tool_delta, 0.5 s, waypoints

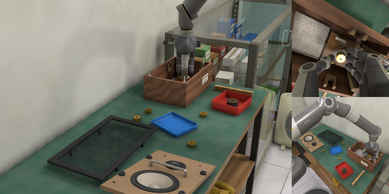R 174 604 1625, 1 100 5, 12 -5 99, 34, tips 0 -30 176, 30 27 178, 0 28 178, -30 27 178. Base. Camera 683, 0 41 91, 100 1 0

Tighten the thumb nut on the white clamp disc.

R498501500500506374499t500500500i500500500m500500500r500500500 B500500500
